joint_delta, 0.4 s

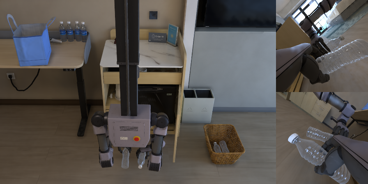R joints -25 -7 116 46 -93 -87, 213 -81 277, -5 26 -96, 6 96 26, 45, tips 15 15 124, 23 76 125, 5 75 125, -13 75 122, -34 76 109. L joints -20 -8 115 51 -96 -91, 250 55 303, 3 -37 -93, 5 93 -36, 49, tips 15 -14 124, 23 -79 125, 5 -76 125, -13 -71 122, -33 -73 109. Torso joints 12. Base. Camera -1579 -118 2141, 83 3 -55, 4 -100 0

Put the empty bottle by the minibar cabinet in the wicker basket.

R505498497498498501486t500517497i500491499m500497499r500497500l495497500 L505503498503500503485t501483498i499512499m500504499r500500500l501500500 B457484498
